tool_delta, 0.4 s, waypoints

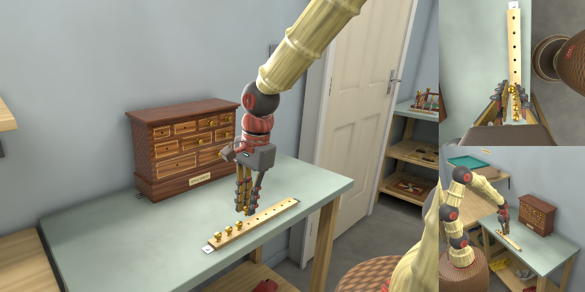R 72 398 632, -6 100 6, 64 8 -76, 16. Base. Camera 462, 0 35 94, 100 0 0

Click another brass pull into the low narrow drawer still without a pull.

R497453444550496497492 B500500500
